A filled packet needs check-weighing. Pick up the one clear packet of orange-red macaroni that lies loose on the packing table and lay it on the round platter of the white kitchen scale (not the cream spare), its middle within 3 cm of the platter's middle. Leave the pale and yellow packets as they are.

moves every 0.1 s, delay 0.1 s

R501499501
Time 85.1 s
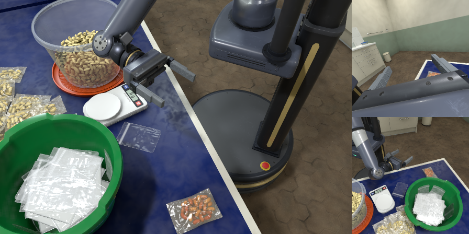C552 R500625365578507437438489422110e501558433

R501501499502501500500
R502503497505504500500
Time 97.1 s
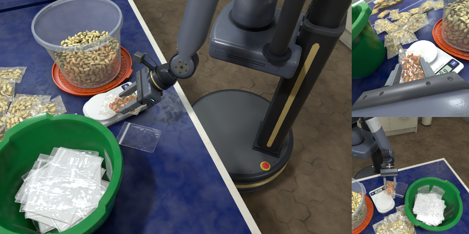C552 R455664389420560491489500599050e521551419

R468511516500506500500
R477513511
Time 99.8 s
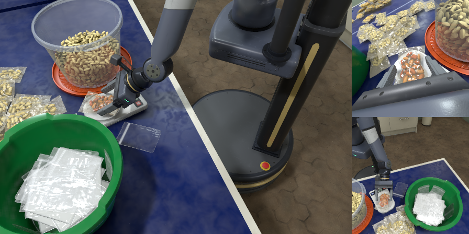C552 R440672397420560498498500600080e510559421

R516483500
R521475501
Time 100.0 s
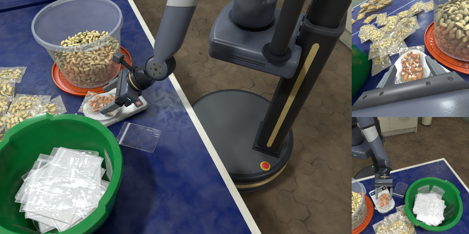C552 R442670397420560498498500600080e512557422

R523471501
R520472501
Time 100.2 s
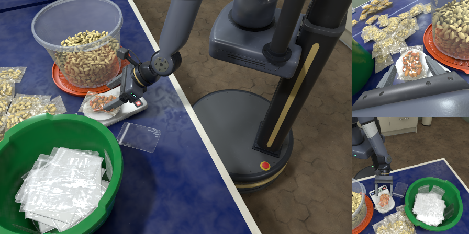C552 R446665397420560498498500600080e516552423

R514478501
R507487501
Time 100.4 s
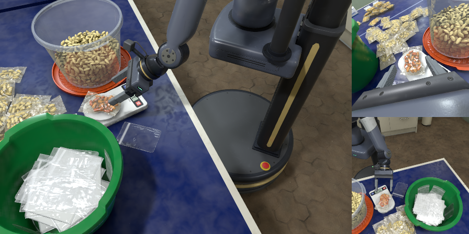C552 R451658397420560498498500600080e520547424

hold
hold
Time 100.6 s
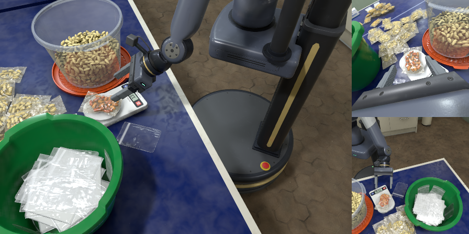C552 R453655397420560498498500600080e522544426

hold
hold
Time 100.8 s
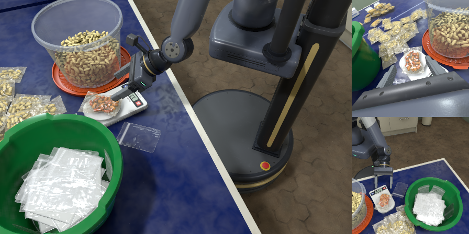C552 R453655397420561498498500600080e523544426

hold
hold
